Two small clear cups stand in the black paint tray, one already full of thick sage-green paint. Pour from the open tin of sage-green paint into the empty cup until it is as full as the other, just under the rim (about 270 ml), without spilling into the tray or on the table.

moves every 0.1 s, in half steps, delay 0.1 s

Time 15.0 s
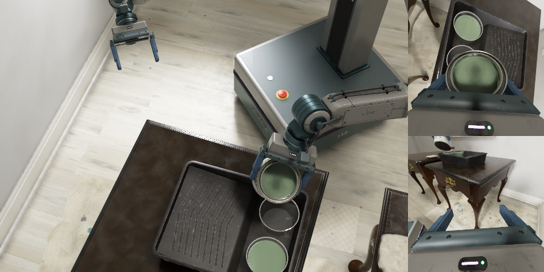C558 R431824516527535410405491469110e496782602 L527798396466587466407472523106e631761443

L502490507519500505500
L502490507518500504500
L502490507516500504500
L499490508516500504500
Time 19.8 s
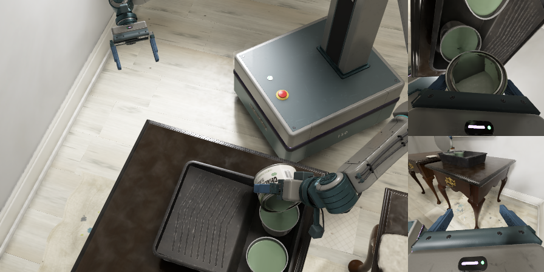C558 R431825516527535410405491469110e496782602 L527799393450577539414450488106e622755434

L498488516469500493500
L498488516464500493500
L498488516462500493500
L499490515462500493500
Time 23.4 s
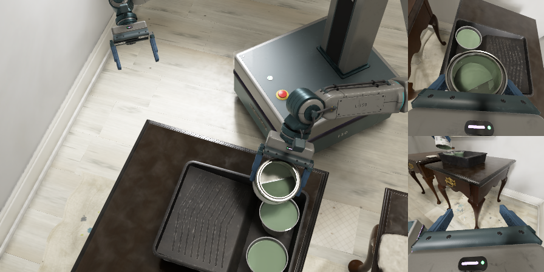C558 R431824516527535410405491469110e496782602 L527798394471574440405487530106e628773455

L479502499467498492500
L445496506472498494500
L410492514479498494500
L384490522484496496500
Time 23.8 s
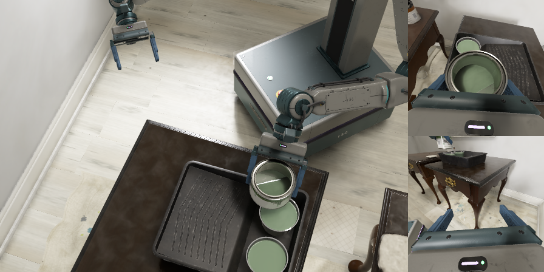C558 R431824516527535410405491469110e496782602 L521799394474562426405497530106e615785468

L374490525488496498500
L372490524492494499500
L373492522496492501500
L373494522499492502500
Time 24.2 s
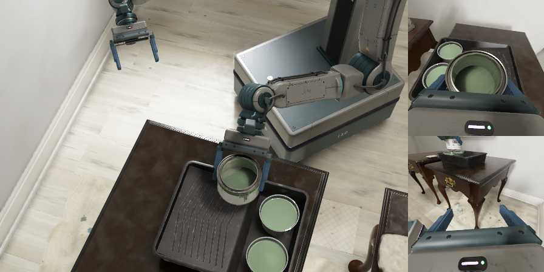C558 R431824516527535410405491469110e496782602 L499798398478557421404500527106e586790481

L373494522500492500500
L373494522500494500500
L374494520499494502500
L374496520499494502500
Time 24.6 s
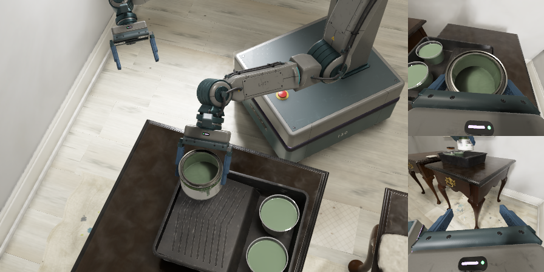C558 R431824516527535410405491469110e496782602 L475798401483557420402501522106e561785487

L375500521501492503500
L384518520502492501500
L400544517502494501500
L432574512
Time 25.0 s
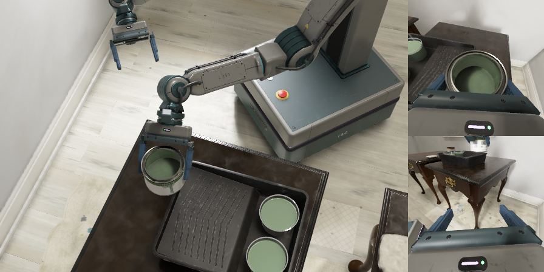C558 R431824516527535410405491469110e496782602 L453800405487557419401501517106e540773489

L465592509
L490588503
L501570503
L504546499
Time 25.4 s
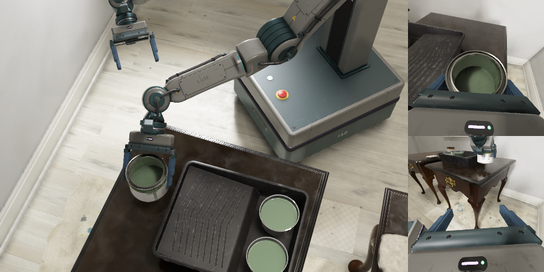C558 R431824516527535410405491469110e496782602 L446816406487557419401500516106e534768488

L504530501
hold
hold
hold
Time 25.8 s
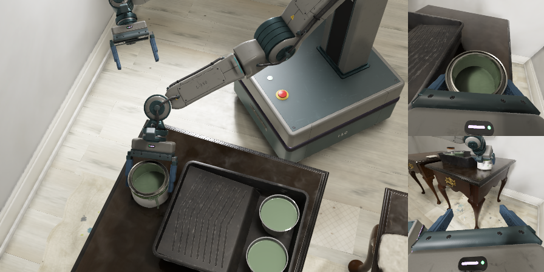C558 R431825516527535410405491469110e496782602 L446822406487557419401500516106e533767487

hold
hold
L504496499
hold
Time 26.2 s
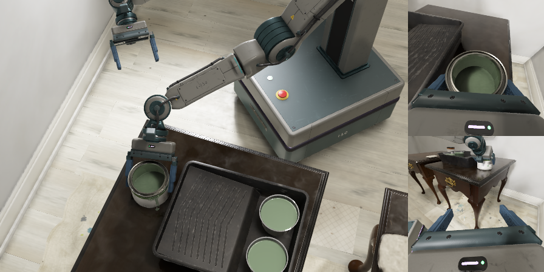C558 R431824516527535410405491469110e496782602 L446822406487558419401500516106e533767487

hold
hold
hold
L502496501
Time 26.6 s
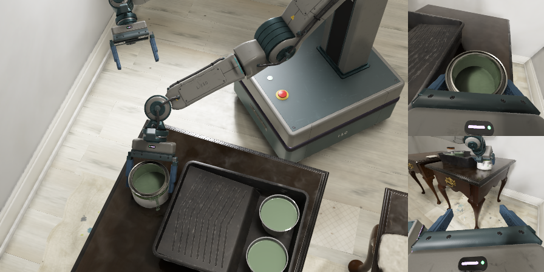C558 R431824516527535410405491469110e496782602 L446822406487558419401500516106e534767487

hold
hold
L502496501498500499510
hold
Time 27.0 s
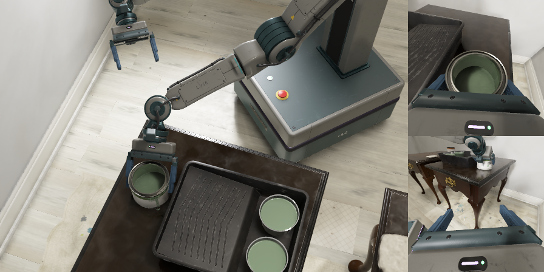C558 R431824516527535410405491469110e496782602 L446822406487558419401500516106e533767487

hold
hold
L503494503
L504488512
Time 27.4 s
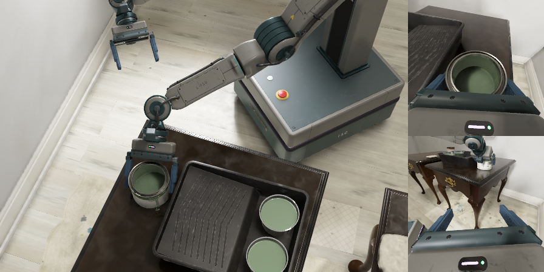C558 R431824516527535410405491469110e496782602 L446822406487557419401501516110e533766487

L506480525
L508464548
L512450566
L514436578
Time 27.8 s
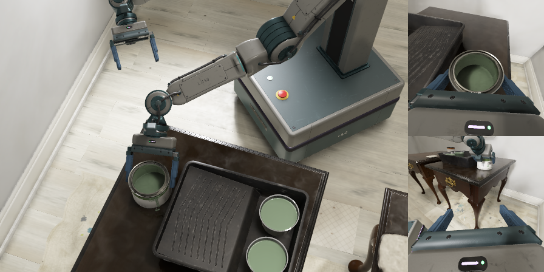C558 R431824516527535410405491469110e496782602 L447818412487557419401501516110e537772493

L516428580
L513424575
L510428565
L508442548
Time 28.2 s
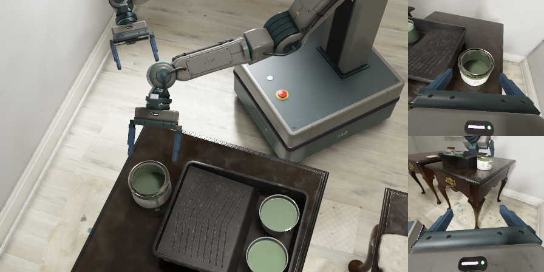C558 R431824516527535410405491469110e496782602 L449805426486557419401500517110e541777505

L508462531
L505478515
hold
hold
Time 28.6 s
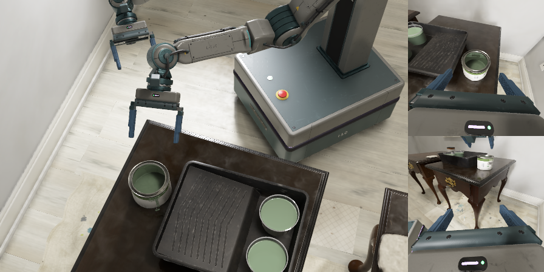C558 R431824516527535410405491469110e496782602 L450799431487557419401501516110e541778509

hold
hold
hold
hold
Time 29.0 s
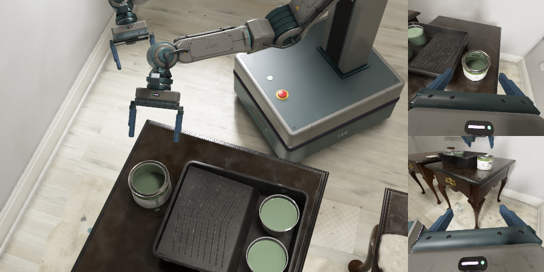C558 R431824516527535410405491469110e496782602 L450799431487557419401501516110e541778509

hold
hold
L502498501
hold
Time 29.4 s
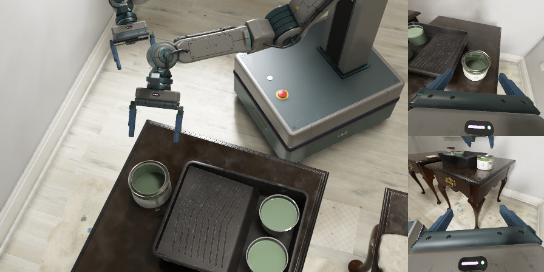C558 R431824516527535410405491469110e496782602 L450799431487557419401501516110e541778509

hold
hold
hold
hold
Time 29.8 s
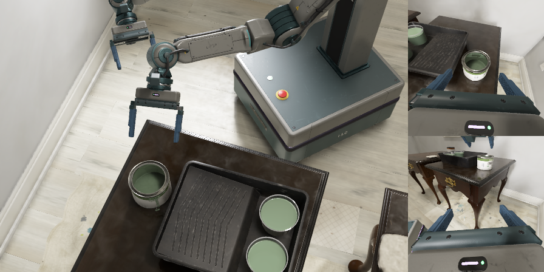C558 R431824516527535410405491469110e496782602 L450799431487557419401501516110e541778509

hold
hold
hold
hold
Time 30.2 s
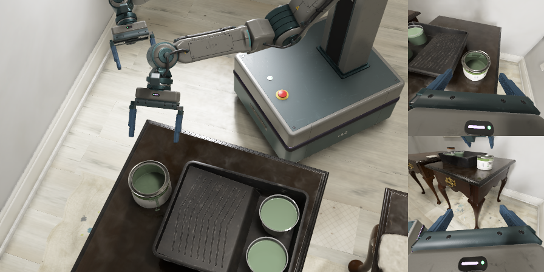C558 R431824516527535410405491469110e496782602 L450799431487557419401501516110e541778509

done
